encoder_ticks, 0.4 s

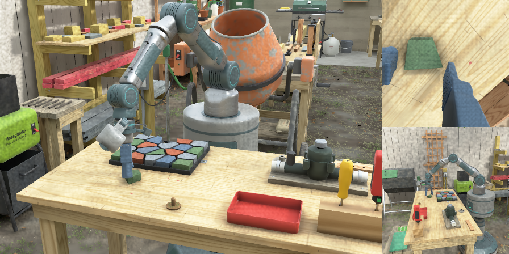R joints 27 45 85 11 42 43, 635 -279 40, 18 5 -98, 96 20 19, 72. Torso joints 132. Base. Camera 1851 46 625, -94 -9 -33, -10 100 -1
2361,2559,3017,2172,2526,2536,72,132,0,0,2048

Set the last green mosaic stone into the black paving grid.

2362,2564,3020,2174,2518,2532,49,132,0,0,2048
